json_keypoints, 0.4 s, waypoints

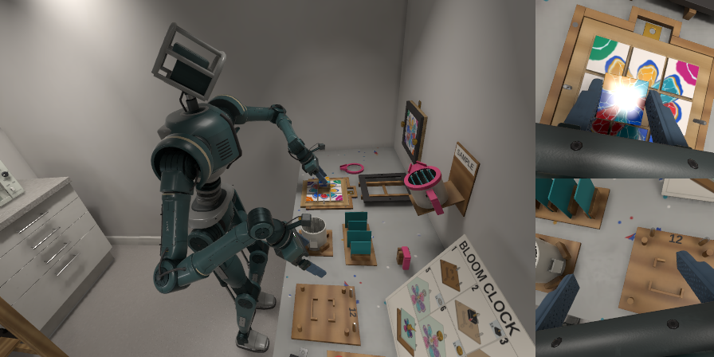R 432 -342 162, 53 24 -82, 42 -91 0, 110. L 459 203 72, 53 3 -85, 7 -100 0, 49. Base. Camera 496 -853 751, -24 82 -52, 97 18 -16
{"right": {"points": [368.6, -371.2, 259.7, 404.6, -283.2, 161.8, 458.9, -401.3, 161.8]}, "left": {"points": [395.4, 199.0, 173.6, 461.6, 168.5, 72.2, 456.9, 237.5, 72.0]}, "base": [0.0, 0.0, 0.000]}

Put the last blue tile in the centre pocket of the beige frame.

{"right": {"points": [368.5, -371.1, 259.5, 404.4, -283.0, 161.6, 458.7, -401.1, 161.6]}, "left": {"points": [391.6, 177.7, 154.0, 455.6, 145.0, 52.4, 455.2, 211.1, 52.3]}, "base": [0.1, 0.0, 0.000]}
